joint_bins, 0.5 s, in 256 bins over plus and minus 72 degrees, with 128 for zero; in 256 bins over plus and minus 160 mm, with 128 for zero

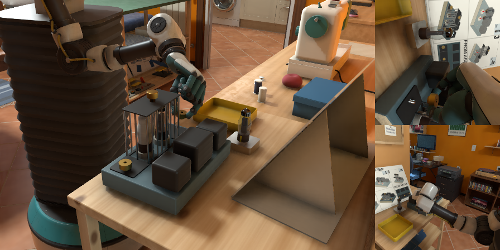R joints 19 5 92 -35 -73 -8, 514 -394 878, -10 -67 -73, 99 -13 -2, 8, tips 14 31 124, 17 64 125, 7 43 65, -10 40 58, -21 40 53. Torso joints 344. Base. Camera 702 -1124 1239, -21 86 -47, 97 24 2

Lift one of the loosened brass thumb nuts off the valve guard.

153 132 89 124 135 146 0 129 128 128 128 128 128 128 129 127 127 130 126 128 129 127 128 128 128 128
